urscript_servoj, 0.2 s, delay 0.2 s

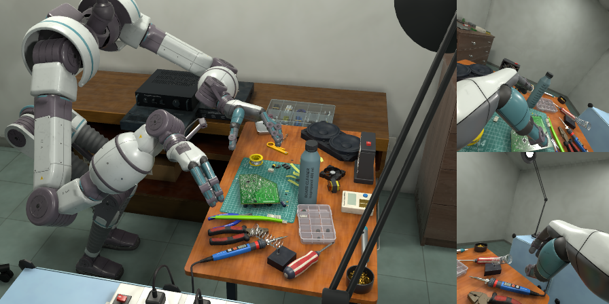R joints 45 42 9 124 -12 -85 66, 709 -585 162, 55 -34 -76, 32 -76 57, 30, tips 21 33 153, 30 83 154, 6 83 155. L joints 93 14 -70 108 5 -63 125, 756 -284 149, 30 -83 -47, -95 -28 -10, 117, tips 21 11 152, 30 -126 155, 6 -127 155. Torso joints 287. Camera 992 -1558 937, -21 82 -54, 97 23 -2
servoj([0.7824, 0.7336, 0.1535, 2.1628, -0.2039, -1.4762, 1.1589]) # right
rq_move(190) # right
set_thumb([0.021, 0.033, 0.153]) # right
set_index([0.030, 0.083, 0.154]) # right
set_middle([0.006, 0.083, 0.155]) # right
servoj([1.6240, 0.2463, -1.2206, 1.8887, 0.0799, -1.1032, 2.1731]) # left
rq_move(4) # left
set_thumb([0.021, 0.011, 0.152]) # left
set_index([0.030, -0.126, 0.155]) # left
set_middle([0.006, -0.127, 0.155]) # left
set_torso([0.287])

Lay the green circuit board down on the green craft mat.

halt
